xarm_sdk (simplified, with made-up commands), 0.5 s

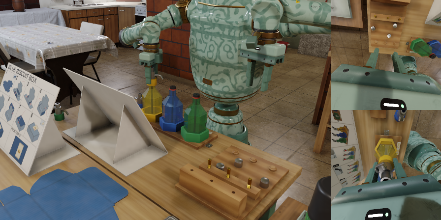R 400 -88 191, 0 0 -100, -92 -40 0, 40. L 391 410 307, 1 -1 -100, 0 -100 1, 39. Base. Camera 1096 867 590, -57 -71 -42, -78 63 1
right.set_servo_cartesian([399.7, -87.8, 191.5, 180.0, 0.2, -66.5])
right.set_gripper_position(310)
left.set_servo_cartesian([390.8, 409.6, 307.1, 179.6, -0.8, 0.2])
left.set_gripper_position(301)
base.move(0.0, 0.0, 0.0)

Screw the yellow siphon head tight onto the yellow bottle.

right.set_servo_cartesian([400.2, -86.7, 192.1, 180.4, -0.1, -65.2])
right.set_gripper_position(426)
left.set_servo_cartesian([390.9, 409.5, 307.0, 179.7, -0.6, 0.3])
base.move(0.1, 0.0, 0.0)
